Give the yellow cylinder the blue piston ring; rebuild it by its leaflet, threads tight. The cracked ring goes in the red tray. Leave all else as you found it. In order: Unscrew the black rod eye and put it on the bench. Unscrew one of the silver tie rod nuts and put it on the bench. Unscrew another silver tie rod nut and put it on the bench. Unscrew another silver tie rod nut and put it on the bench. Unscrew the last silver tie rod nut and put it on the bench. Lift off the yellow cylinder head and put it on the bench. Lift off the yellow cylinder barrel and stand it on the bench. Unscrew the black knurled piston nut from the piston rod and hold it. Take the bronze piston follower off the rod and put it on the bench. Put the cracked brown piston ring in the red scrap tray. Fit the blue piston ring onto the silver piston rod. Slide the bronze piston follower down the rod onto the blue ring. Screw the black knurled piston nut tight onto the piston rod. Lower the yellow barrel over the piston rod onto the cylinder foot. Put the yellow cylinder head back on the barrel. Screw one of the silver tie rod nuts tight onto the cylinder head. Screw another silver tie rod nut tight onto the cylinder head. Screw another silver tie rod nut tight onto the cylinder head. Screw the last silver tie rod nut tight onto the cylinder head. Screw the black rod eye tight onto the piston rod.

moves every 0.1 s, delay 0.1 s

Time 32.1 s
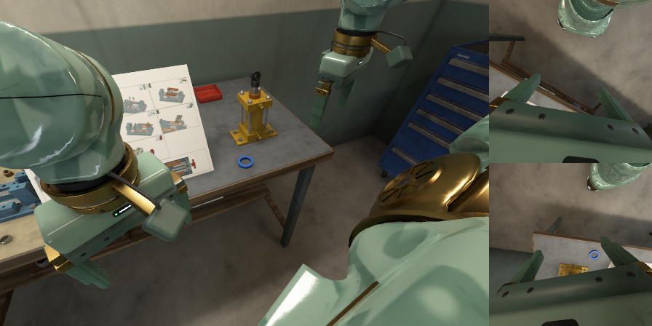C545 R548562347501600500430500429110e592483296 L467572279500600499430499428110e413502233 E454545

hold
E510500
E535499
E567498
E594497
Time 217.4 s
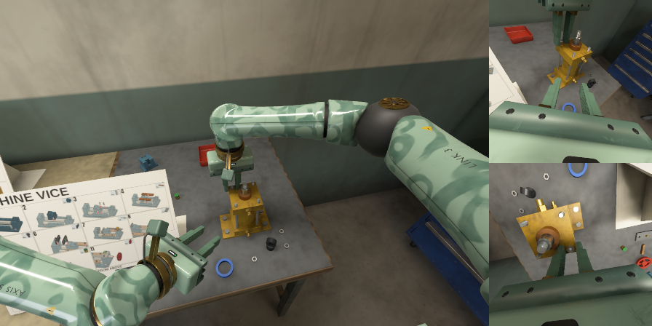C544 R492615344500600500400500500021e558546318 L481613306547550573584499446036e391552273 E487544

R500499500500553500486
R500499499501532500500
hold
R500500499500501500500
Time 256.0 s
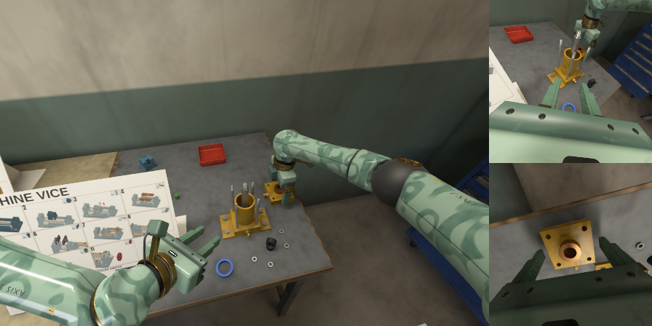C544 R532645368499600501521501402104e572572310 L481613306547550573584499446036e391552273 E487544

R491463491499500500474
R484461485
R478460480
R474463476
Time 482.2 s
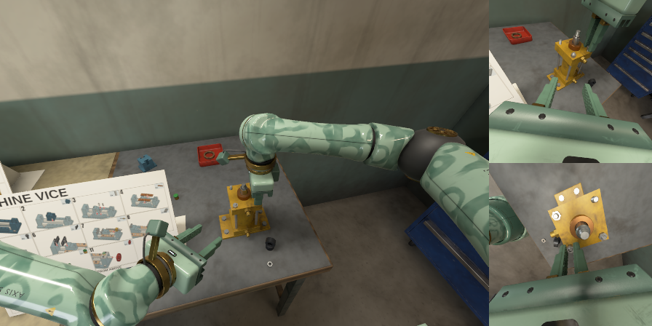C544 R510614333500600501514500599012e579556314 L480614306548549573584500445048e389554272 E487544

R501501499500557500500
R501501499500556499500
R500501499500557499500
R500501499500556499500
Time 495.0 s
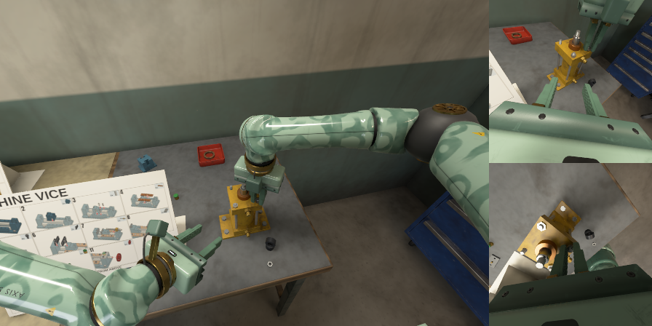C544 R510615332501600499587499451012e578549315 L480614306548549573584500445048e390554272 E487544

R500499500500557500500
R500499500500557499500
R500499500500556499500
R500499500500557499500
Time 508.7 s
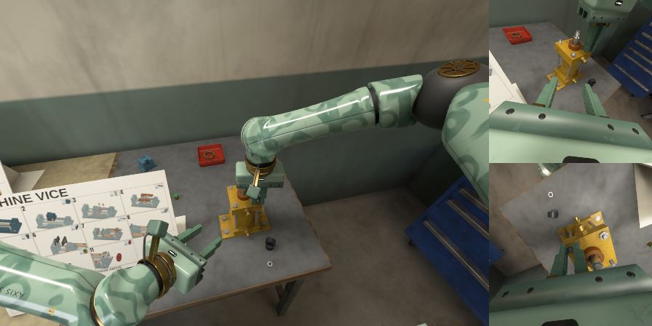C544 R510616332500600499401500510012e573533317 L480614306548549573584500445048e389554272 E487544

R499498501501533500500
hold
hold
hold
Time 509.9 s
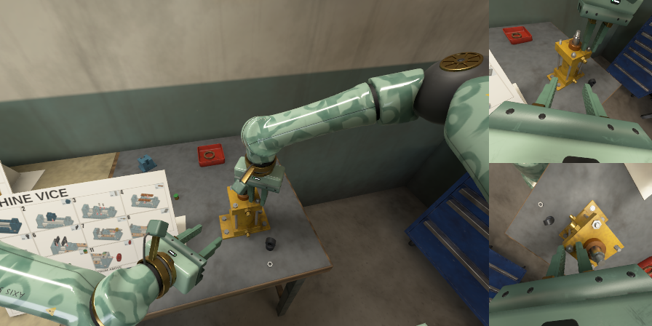C544 R510616332499600500403499524021e573531317 L480614306548549573584500445048e390554272 E487544

R501500500500444500500
R500500499500443500500
R500500499500443500500
R500500499500444500500e502509500
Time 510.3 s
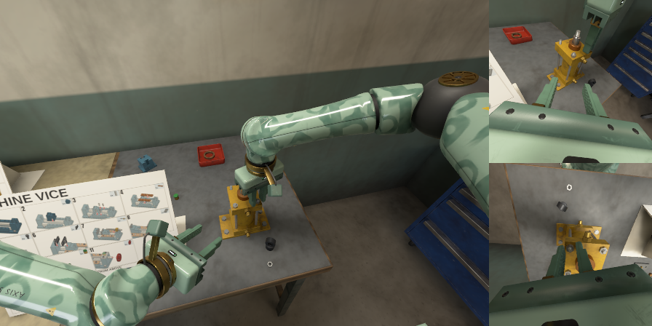C544 R510616332499600499419499441021e576537317 L480614306548549573584500445048e390554272 E487544

R500500500500444500500
R500500500500443500500
R501500499500443500500
R501500499500444500500
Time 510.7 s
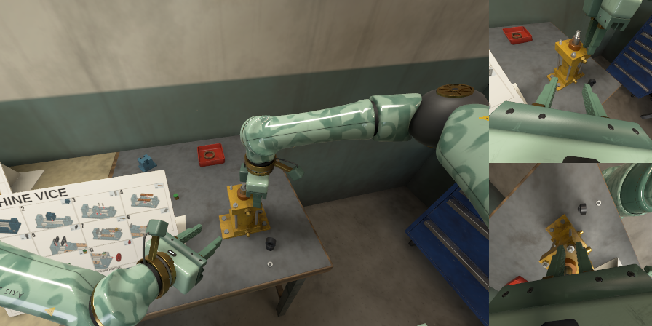C544 R510616332500600499493499400021e577541316 L480614306548549573584500445048e390554272 E487544

R500500499500444500500
R500500500500444500500
R500500500500444500500
R500500499500444500500
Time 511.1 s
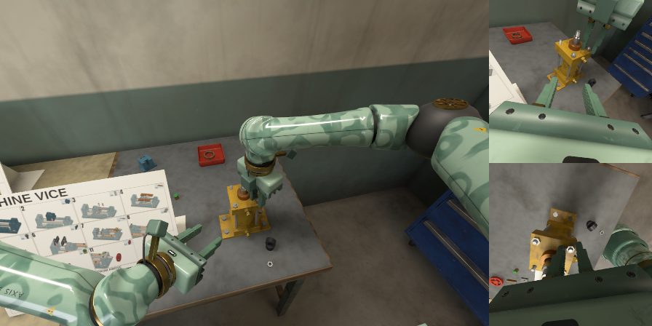C544 R510616332501600499579499439021e578548316 L480614306548549573584500445048e390554272 E487544

R500499499500444500500
R500499500500444501500
R500500500499444501500
R500500499500444500500
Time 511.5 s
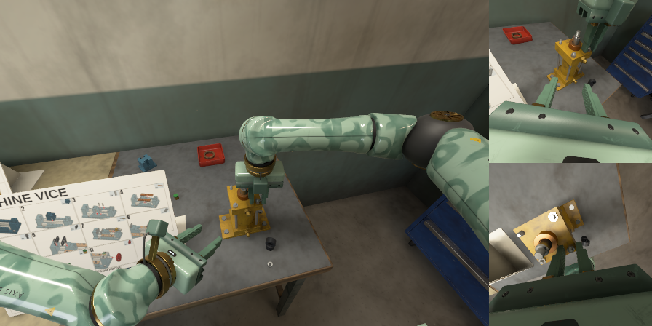C544 R510616332501600500599499511021e579552315 L480614306548549573584500445048e390554272 E487544

R500500499500443500500
R500500499500444501500
R500500499500444501500
R500500500500445500500
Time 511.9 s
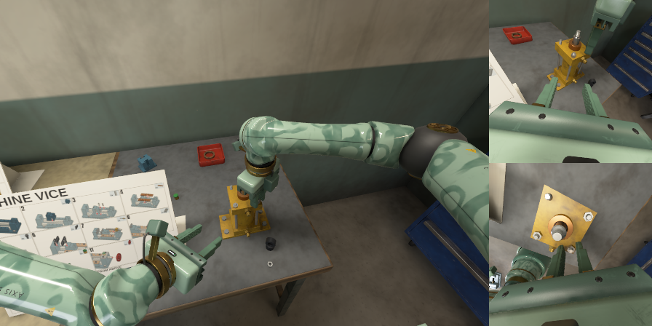C544 R510616332500600500555500583021e579557314 L480614306548549573584500445048e390554272 E487544

R500500500500457500486
R500500499500480500500
hold
hold
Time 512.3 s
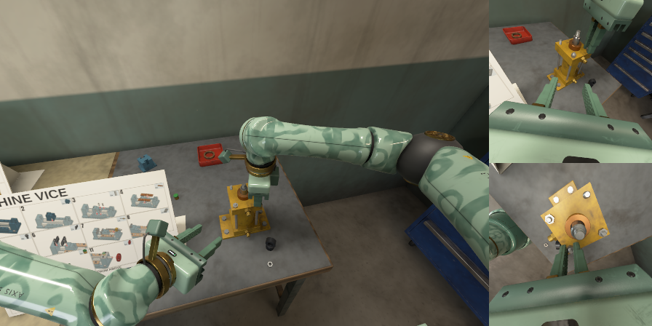C544 R510616332500600501508499600012e579560313 L480614306548549573584500445048e390554272 E487544

R500500499500513500500
R500499499500536500500
R500499499500551500500
R500499499500556500500
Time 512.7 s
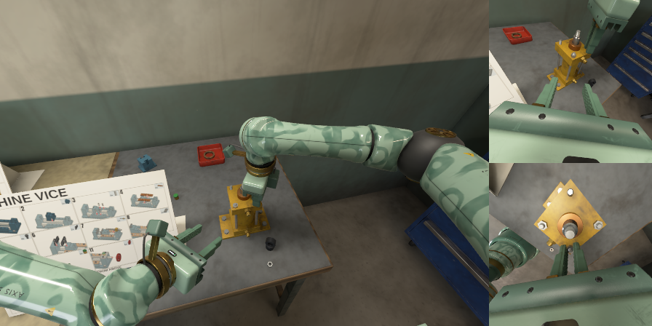C544 R510616332500600501543499590012e579558313 L480614306548549573584500445048e389554272 E487544

R500499499500557500500
R500499499500555499500
R500499499500556499500
R500499499500555499500
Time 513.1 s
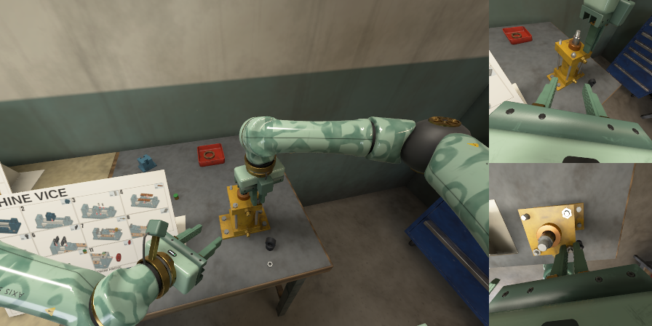C544 R510616332501600500597499526012e579554314 L480614306548549573584500445048e389554272 E487544

R500499499500556499500
R500498499500556499500
R500498499500556499500
R500498499500556499500e497485502
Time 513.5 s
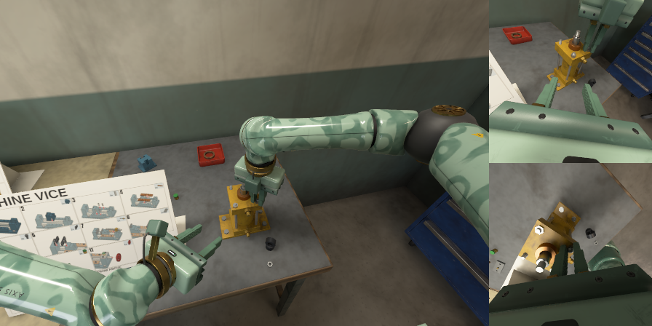C544 R510616332500600500582499443012e578549315 L480614306548549573584500445048e389554272 E487544

R500498499500556499500
R500498500500556500500
R500498500500557500500
R500498500500556499500
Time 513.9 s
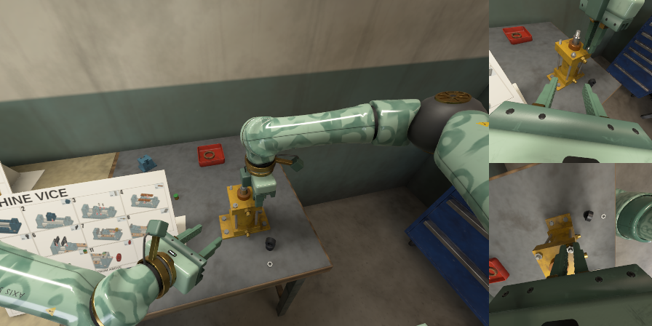C544 R510616332500600499510499401012e577544316 L480614306548549573584500445048e390554272 E487544

R499498500500556499500
R499498500500556500500
R499498500500555500500
R499497500500555500500
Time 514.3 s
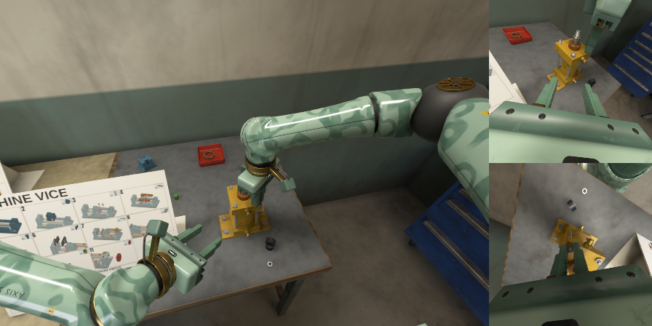C544 R510616332500600499431499428012e576539317 L480614306548549573584500445048e389554272 E487544

R499497500500556500500
R499497500501555500500
R499497501501557500500e493483500
R499497501501557500500
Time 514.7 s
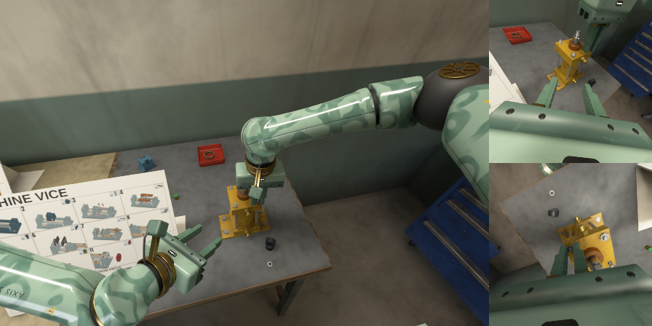C544 R510616332499600499400500506012e574534317 L480614306548549573584500445048e389554272 E487544

R499497501501555500500
R499497501501556500500
R499497501501543501500
R499497501501522501500
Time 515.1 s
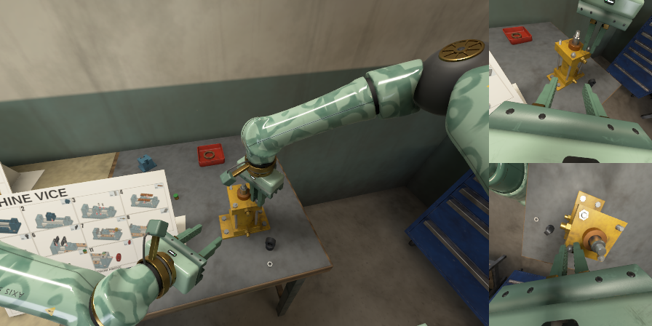C544 R510616332500600500437500577013e571527317 L480614306548549573584500445048e389554272 E487544

hold
R498497500500501500500
hold
hold
R498497500500500501510
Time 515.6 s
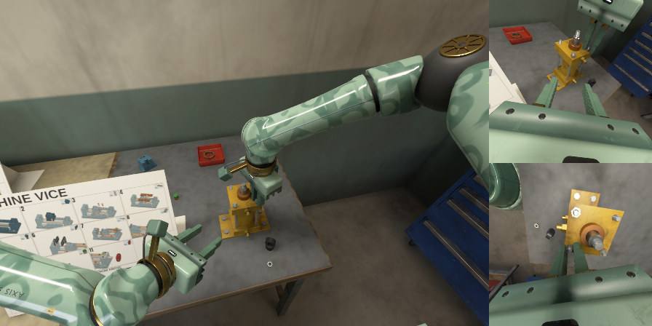C544 R510616332500600500445500584013e570526316 L480614306548549573584500445048e389554272 E487544

R498497500500500501508
hold
hold
R501495499500496500500
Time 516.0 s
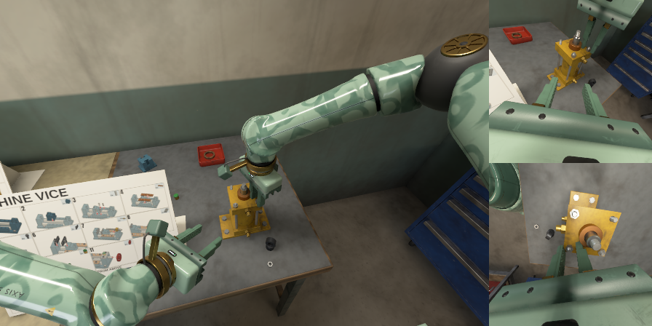C544 R510616332499600500445500584021e571526316 L480614306548549573584500445048e390554272 E487544

R501486498500490500500
R502484495500480500500
R504490488500470499500
R506499482500460499500
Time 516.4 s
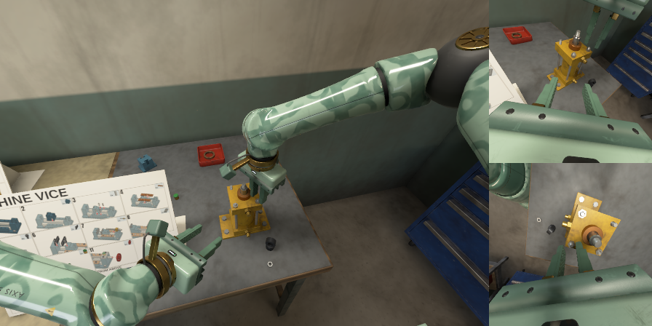C544 R511610329499600500423499564021e574524315 L480614306548549573584500445048e390554272 E487544

R507508480500454500500
R508513479500450500500
R507516479499449500500
R506517481499450500500
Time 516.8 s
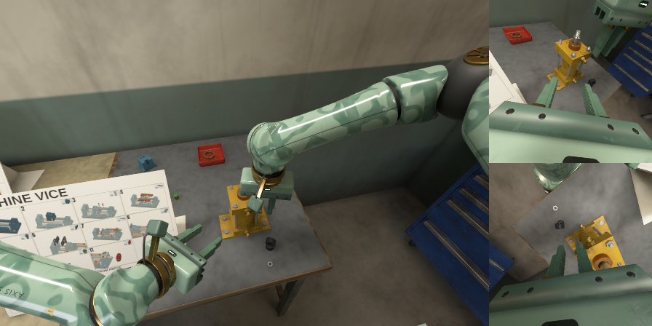C544 R513614322499600500400499503021e578529315 L480614306548549573584500445048e389554272 E487544

R506518482500450500500
R506519482500449500500
R506520483500449500500
R506521484500449500500
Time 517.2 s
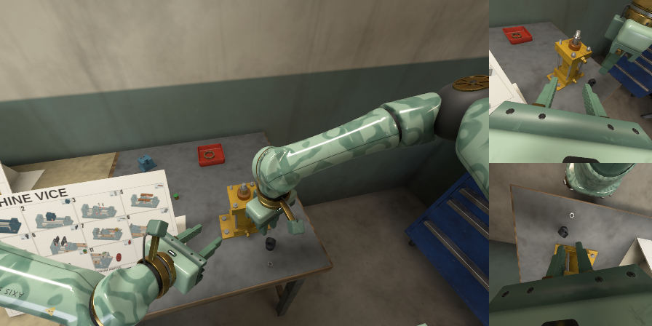C544 R516623314499600499426499432021e582538315 L480614306548549573584500445048e389554272 E487544

R505521485500449500500
R505522487500449500500
R504523488500448500500
R504523489500448500500e498514499
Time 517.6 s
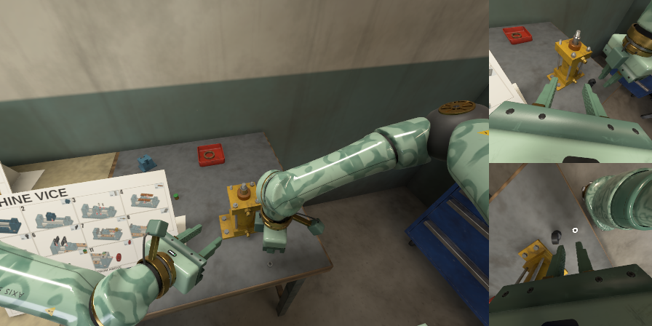C544 R518633308500600499496499400021e583547314 L480614306548549573584500445048e390554272 E487544

R503524490500449500500e498513499
R502523492500453501500
R502521495500458501500
R502518497500467500500
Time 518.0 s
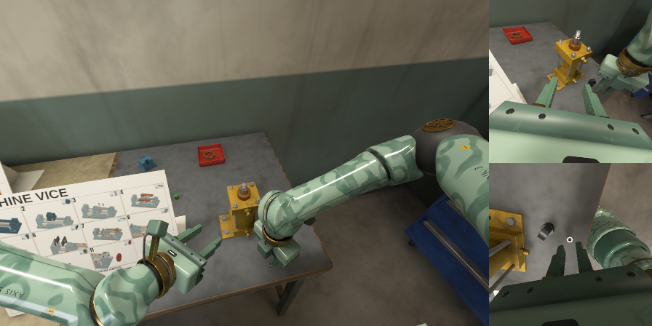C544 R519643304499600499566499425021e582554314 L480614306548549573584500445048e390554272 E487544

R501515499500480500500
R500510499500491500500
R500504499500497500500
R500500500
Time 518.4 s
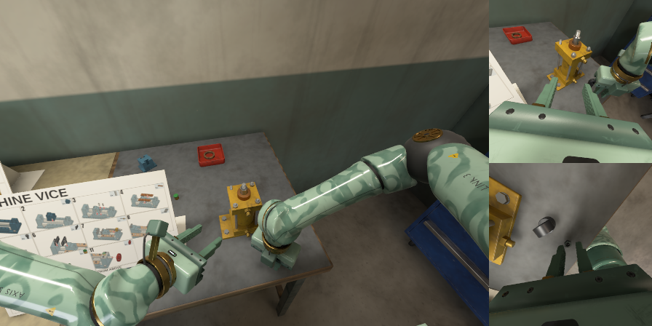C544 R520649303500600498583499445021e581558313 L480614306548549573584500445048e390554272 E487544

hold
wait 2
R499504502501500501500
R498509503501499501500
R499509502
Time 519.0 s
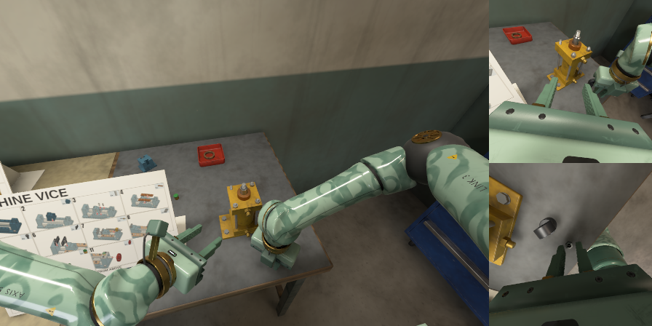C544 R519651304499600499584500445021e581559313 L480614306548549573584500445048e390554272 E487544

R499507501
hold
hold
R500500500500500500486
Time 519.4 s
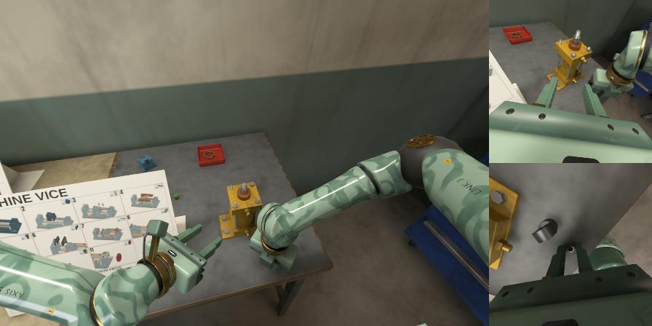C544 R519653305499600499584500446021e580561312 L480614306548549573584500445048e390554272 E487544

hold
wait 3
R501499500500500500504
hold
R500500499
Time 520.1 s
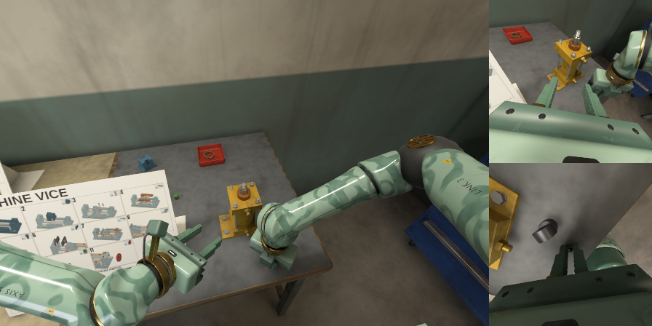C544 R519653305499600499584500446012e580561312 L480614306548549573584500445048e390554272 E487544

hold
hold
hold
R500486501501494500500
R498471503501485500500
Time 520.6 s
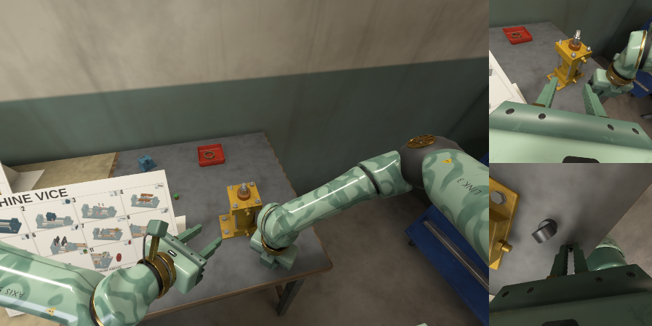C544 R519653305499600499585500447012e580561312 L480614306548549573584500445048e390554272 E487544

R495460507500475500500
R492454511500468500500
R489452516500464500500
R486453520499463499500
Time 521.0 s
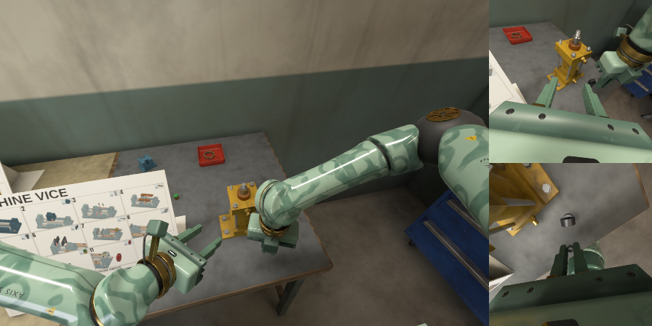C544 R516634309498600500599502486012e581550315 L480614306548549573584500445048e390554272 E487544

R484456523500464499500
R481457525500463500500
R480460527500463500500
R479463529500464500500
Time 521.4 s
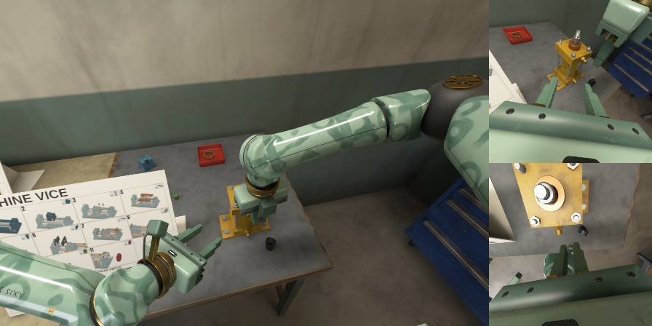C544 R509615319499600500591501542012e578538316 L480614306548549573584500445048e390554272 E487544

R477467531500464500500
R476471533500464500500
R478481532501468501500
R480491528501472501500
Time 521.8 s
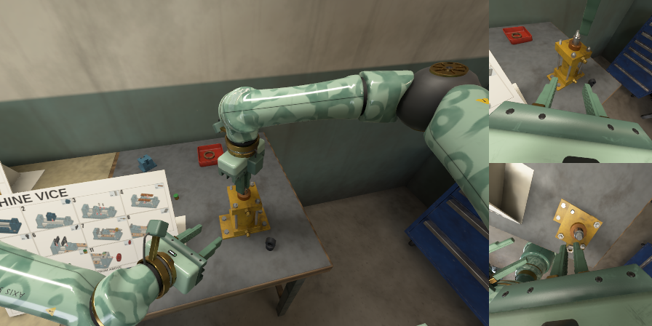C544 R499601334500600499556501583012e569534318 L480614306548549573584500445048e390554272 E487544

R484504522501477500500
R488514516501480500500
R493522510501482500500
R497525505501484500500
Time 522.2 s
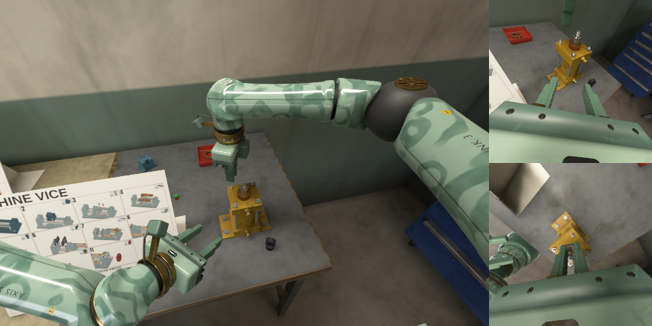C544 R492604343500600499524501597012e560540318 L480614306548549573584500445048e390554272 E487544

R499522501501490501500
R500516500
R501508500
hold
